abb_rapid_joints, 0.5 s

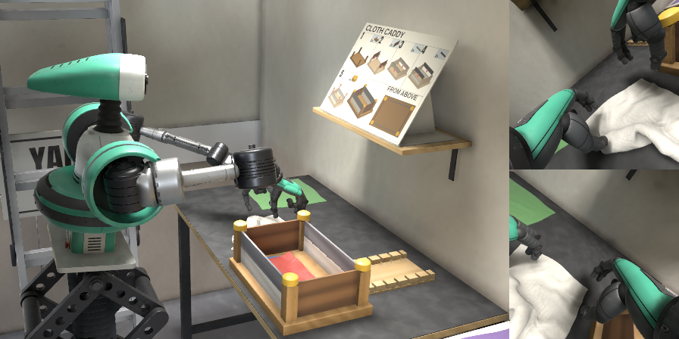R joints 105 15 -108 87 -121 63 -94, 577 41 909, 1 5 -100, 100 -1 1, 58, tips 15 10 124, 24 83 125, 6 84 125, -10 40 66, -22 39 60. L joints 75 65 -83 112 43 -42 53, 556 196 878, 16 -13 -98, -96 21 -19, 58, tips 16 -10 125, 24 -83 125, 6 -84 125, -10 -40 66, -21 -39 60. Torso joints 242. Base. Camera -191 -1497 1660, 37 87 -34, 92 -39 2
T_ROB_R: MoveAbsJ [104.5,15.1,-108.3,87.4,-121.0,63.5,-93.6], vmax, fine, tool0;
T_ROB_R: g_MoveTo 58.4;
T_ROB_R: Set_thumb [15.1,10.1,124.1];
T_ROB_R: Set_index [23.7,83.3,125.4];
T_ROB_R: Set_middle [5.9,83.5,125.3];
T_ROB_R: Set_ring [-9.6,40.3,65.6];
T_ROB_R: Set_little [-21.7,38.7,59.5];
T_ROB_L: MoveAbsJ [75.0,65.1,-83.3,111.6,43.2,-41.8,53.3], vmax, fine, tool0;
T_ROB_L: g_MoveTo 58.5;
T_ROB_L: Set_thumb [15.6,-9.9,124.8];
T_ROB_L: Set_index [23.6,-83.0,125.3];
T_ROB_L: Set_middle [6.5,-83.7,125.3];
T_ROB_L: Set_ring [-9.6,-40.2,66.3];
T_ROB_L: Set_little [-21.5,-39.2,59.7];
Set_torso [242.3];
Set_base [0.0,0.0,0.0];

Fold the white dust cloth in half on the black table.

T_ROB_R: MoveAbsJ [99.2,14.4,-110.6,86.0,-127.7,60.1,-85.1], vmax, fine, tool0;
T_ROB_R: g_MoveTo 58.5;
T_ROB_R: Set_thumb [14.9,9.9,124.1];
T_ROB_R: Set_index [23.7,83.1,125.4];
T_ROB_R: Set_middle [5.9,83.7,125.3];
T_ROB_R: Set_ring [-9.7,40.3,65.7];
T_ROB_R: Set_little [-21.5,38.7,59.6];
T_ROB_L: MoveAbsJ [78.3,59.0,-85.2,99.9,52.8,-47.1,51.4], vmax, fine, tool0;
T_ROB_L: g_MoveTo 58.1;
T_ROB_L: Set_thumb [15.4,-9.9,124.8];
T_ROB_L: Set_index [23.6,-83.2,125.3];
T_ROB_L: Set_middle [6.5,-84.4,125.3];
T_ROB_L: Set_ring [-9.6,-39.5,66.4];
T_ROB_L: Set_little [-21.2,-38.4,59.7];
Set_base [0.0,-0.1,0.0];
